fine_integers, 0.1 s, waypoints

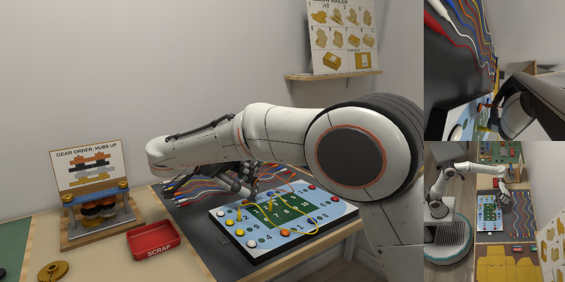R 593 -100 57, -52 -63 -57, 71 -70 12, 0, tips 24 55 154, 26 76 156, 9 61 100, -14 57 89, -30 56 80. Base. Camera 91 312 419, 84 -45 -31, -48 -88 -3
59299,-10030,5666,22828,8747,-11090,0,2417,5527,15408,2640,7555,15634,923,6141,9984,-1365,5702,8949,-2970,5646,8046,0,0,0

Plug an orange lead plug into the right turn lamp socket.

59293,-9970,5502,22721,8709,-11220,0,2537,6521,14945,2856,6472,15060,918,6121,9634,-1368,5703,8648,-2893,5714,7784,48,33,0
